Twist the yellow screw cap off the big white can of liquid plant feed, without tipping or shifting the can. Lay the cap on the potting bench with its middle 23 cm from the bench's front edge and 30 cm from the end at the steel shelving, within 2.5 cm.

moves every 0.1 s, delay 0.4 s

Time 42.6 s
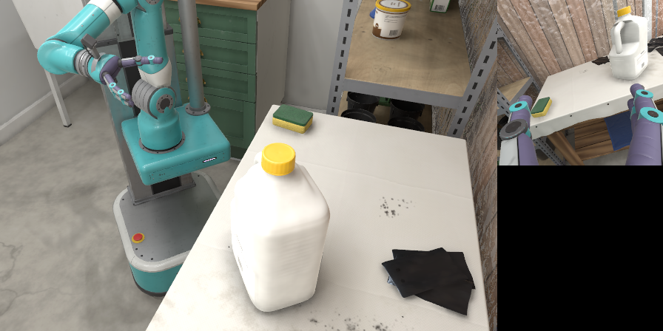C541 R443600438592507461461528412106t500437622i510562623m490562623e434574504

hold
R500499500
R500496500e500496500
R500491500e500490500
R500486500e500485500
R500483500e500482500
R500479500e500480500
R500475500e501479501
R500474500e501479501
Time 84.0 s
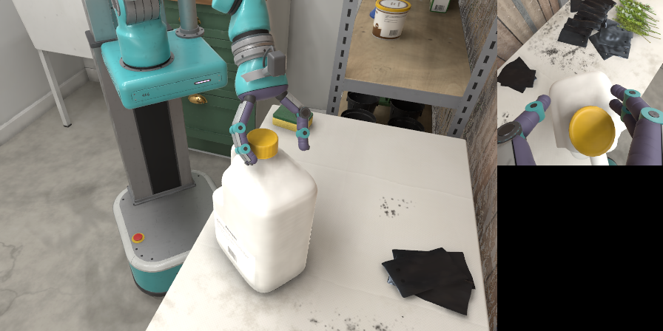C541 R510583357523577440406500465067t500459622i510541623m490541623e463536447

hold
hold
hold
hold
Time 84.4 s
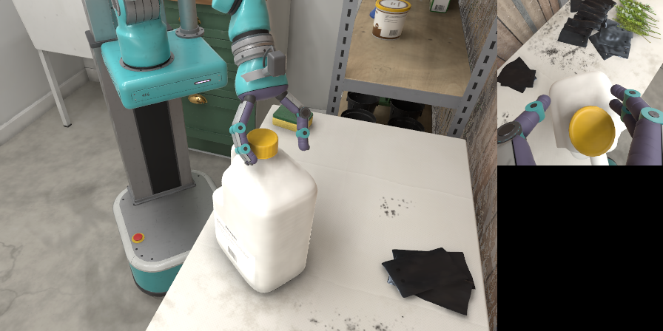C541 R510583357523577440406500465067t500459622i510541623m490541623e463536447

hold
hold
hold
hold
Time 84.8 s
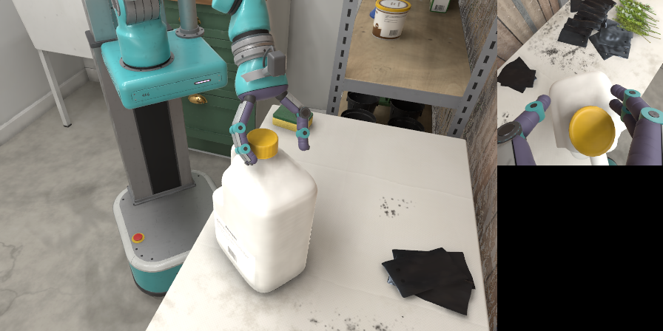C541 R510583357523577440406500465067t500459622i510541623m490541623e463536447

hold
hold
hold
hold
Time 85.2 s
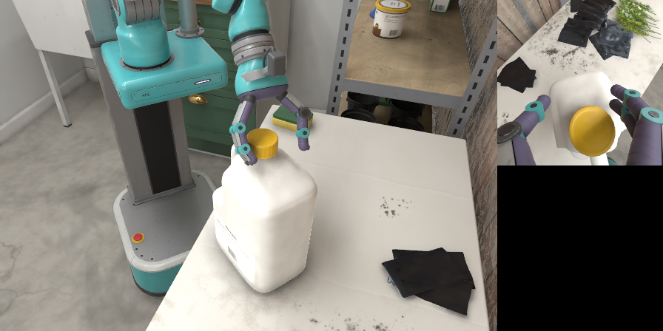C541 R510583357523577440406500465067t500459622i510541623m490541623e463536447

hold
hold
hold
hold
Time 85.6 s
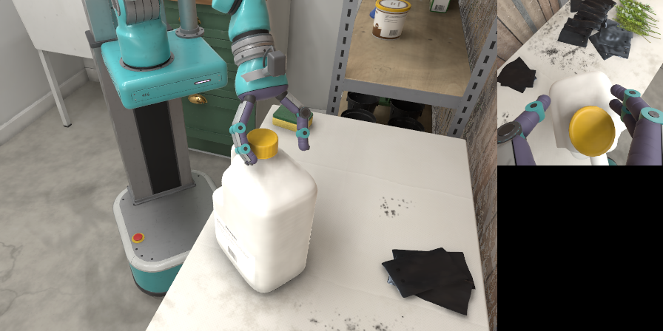C541 R510583357523577440406500465067t500459622i510541623m490541623e463536447

hold
hold
hold
hold
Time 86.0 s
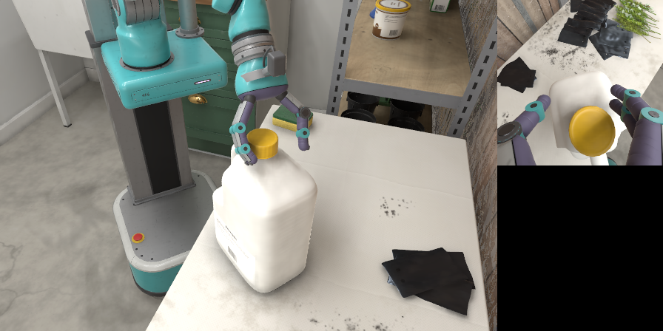C541 R510583357523577440406500465067t500459622i510541623m490541623e463536447

R498500501500496500500
R495500503500490500500
R493500505500485500500
R492500507500483500500
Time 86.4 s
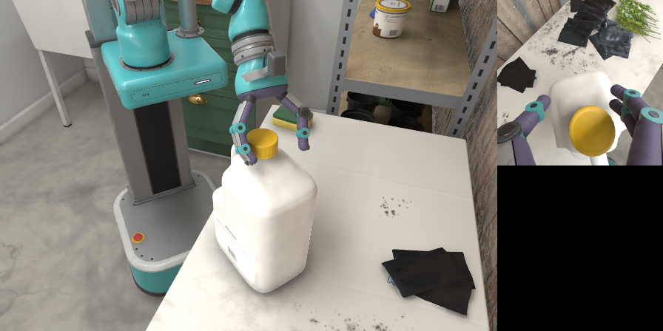C541 R510583357523577440406500465067t500459622i510541623m490541623e463536447

R492500509500482500500
R492500509500481500500
R493499507500483500500
R494500505500487500500
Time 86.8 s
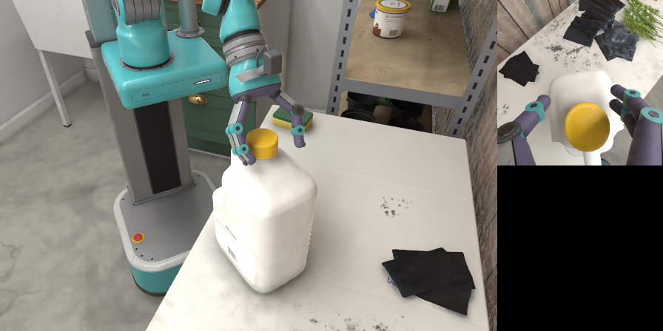C541 R508583358530577443411500454067t500459622i510541623m490541623e459534448

R496500504500491500500
R497500503500494500500
hold
R500500500501499500500
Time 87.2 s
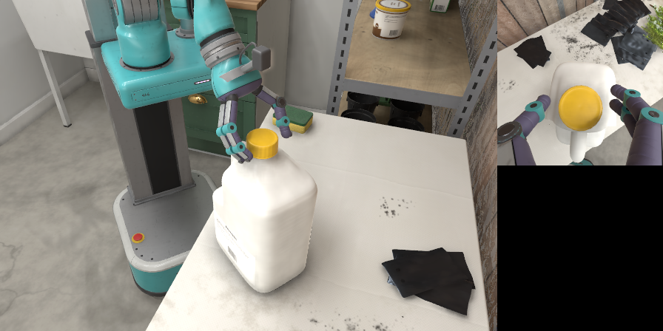C541 R505583362543576452426500433067t500459622i510541623m490541623e454530448

hold
hold
hold
hold
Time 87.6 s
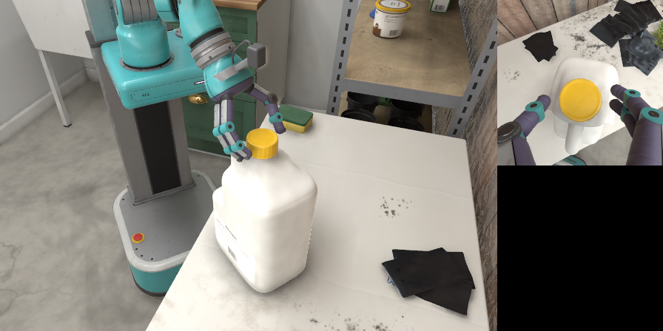C541 R504583363547576456432500426067t500459622i510541623m490541623e452530448

hold
hold
hold
hold
